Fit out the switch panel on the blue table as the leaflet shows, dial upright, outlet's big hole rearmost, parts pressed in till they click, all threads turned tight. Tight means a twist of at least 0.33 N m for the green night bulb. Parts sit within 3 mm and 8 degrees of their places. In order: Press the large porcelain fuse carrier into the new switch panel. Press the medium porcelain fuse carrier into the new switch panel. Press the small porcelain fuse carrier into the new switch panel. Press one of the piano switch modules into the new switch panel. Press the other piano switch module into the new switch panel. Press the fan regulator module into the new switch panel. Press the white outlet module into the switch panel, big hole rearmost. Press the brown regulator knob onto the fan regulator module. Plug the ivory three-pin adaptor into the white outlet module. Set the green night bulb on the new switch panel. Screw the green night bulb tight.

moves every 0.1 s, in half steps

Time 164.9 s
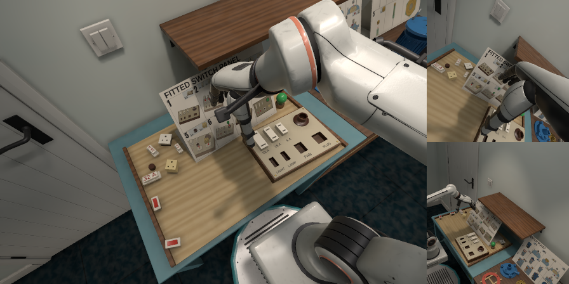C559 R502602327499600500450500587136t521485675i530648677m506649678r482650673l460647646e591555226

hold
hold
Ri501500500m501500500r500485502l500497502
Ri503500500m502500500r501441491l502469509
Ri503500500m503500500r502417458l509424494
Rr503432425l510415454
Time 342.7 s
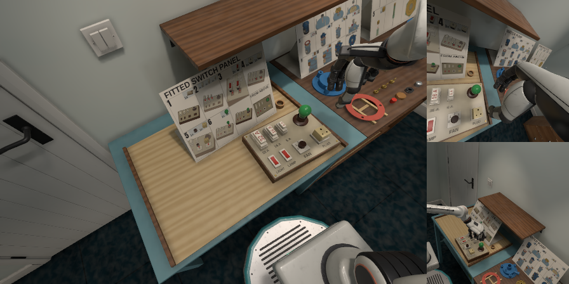C559 R583613356500600495513505599054t521529676i534604678m509605677r486557594l470556585e585548222

R503474513508454502500
R505478515507462504500
R506486512505474503500
R504490509503482503500
R503494505501490502500
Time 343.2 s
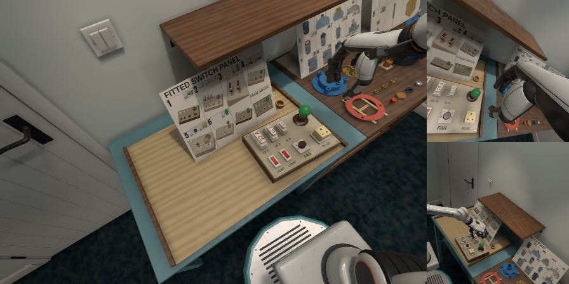C559 R584609359500600500485500599054t521529676i534604678m509605677r486557594l470556585e583548225

R503498503500496502500
R501498502500498500500
hold
hold
R500500498
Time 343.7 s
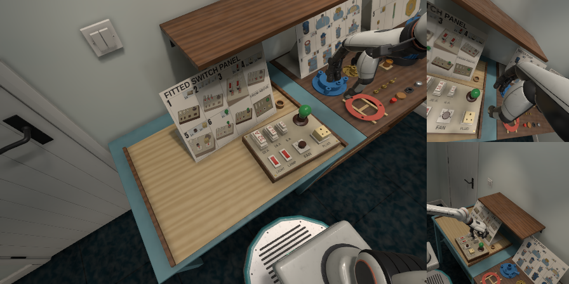C559 R585609359500600500482500598054t521529676i534604678m509605677r486557594l470556585e583548226

hold
hold
hold
hold
hold
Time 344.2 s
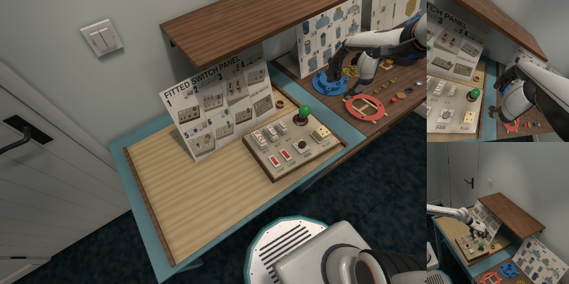C559 R585609359500600500482500598054t521529676i534604678m509605677r486557594l470556585e583548225

R500500500
hold
R500500500
hold
hold
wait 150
done
